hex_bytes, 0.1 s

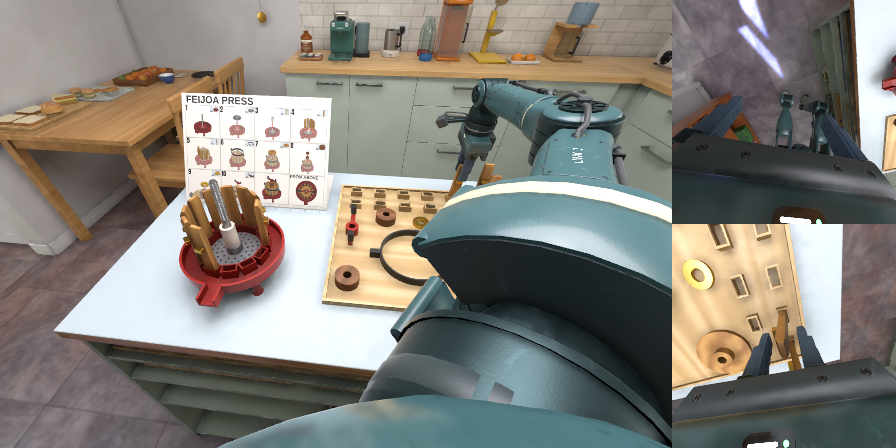R 341 402 677, 1 99 10, 11 -10 99, 35. L -438 170 -9, 0 100 0, 65 0 76, 110. Base. Head -50 41. Camera 511, 0 66 75, 100 0 0

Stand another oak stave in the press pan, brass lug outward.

7FD7F2803800800800F0F800800800800800800000800800800800800
